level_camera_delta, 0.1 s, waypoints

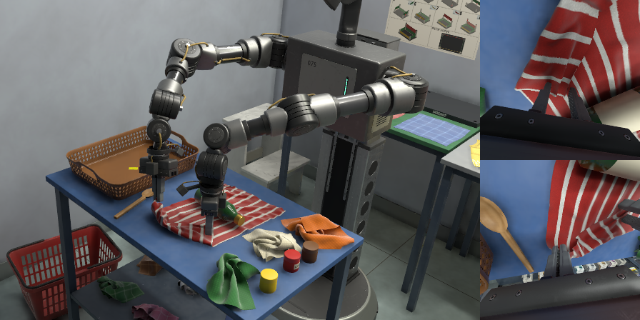R -189 886 1407, 4 95 -31, 88 -18 -44, 2. L -29 932 1333, 0 100 0, 2 0 100, 34. Base. Camera 947, 3 47 88, 100 -7 0

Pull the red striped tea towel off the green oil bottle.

R501500500501500499498 L500500499501500500500 B500500499
